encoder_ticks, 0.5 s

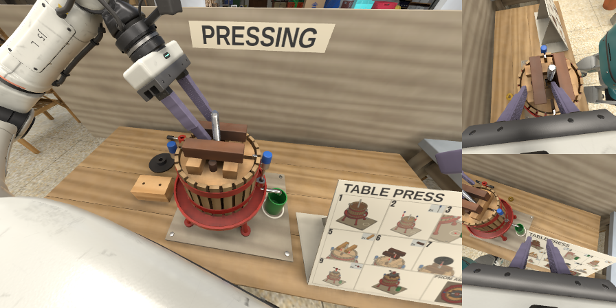R joints 134 60 -80 128 -65 92 50, 350 -176 400, 45 21 -87, 42 -91 0, 38. L joints 81 65 -49 118 -67 92 -18, 390 194 309, 13 -49 -86, -97 -25 0, 62. Torso joints 261. Base. Camera 143 31 529, 63 27 -73, 39 -92 0
3570,2729,1137,3508,1313,3093,2619,38,2972,2791,1489,3386,1291,3096,1845,62,261,0,0,2048

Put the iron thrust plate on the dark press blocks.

3570,2729,1137,3508,1313,3094,2619,38,3010,2801,1514,3354,1326,3147,1847,68,261,0,0,2048
